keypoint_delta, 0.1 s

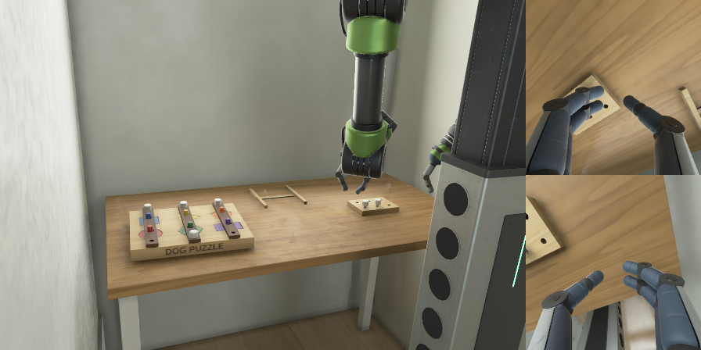R 606 460 1334, 0 100 0, 100 0 2, 27, tips 0 -22 145, 12 21 146, -12 22 146. L 321 471 1347, 0 100 0, -92 0 38, 27, tips 0 23 146, 12 -21 146, -12 -22 147. Base. Camera 563, 1 31 95, 100 -4 0

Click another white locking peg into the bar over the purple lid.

R500500500496500500505500500i500500500m500500500 L568510513496501503504501498t500500500i500501500m500500500 B500500500
